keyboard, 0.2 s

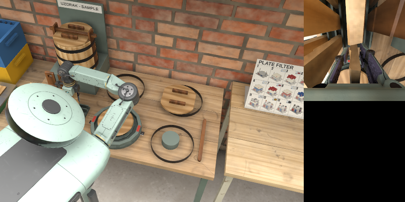R -404 1282 1113, 0 100 0, 24 0 97, 32. Base. Camera 1423, 2 75 66, 100 -3 0

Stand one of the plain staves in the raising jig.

> x32
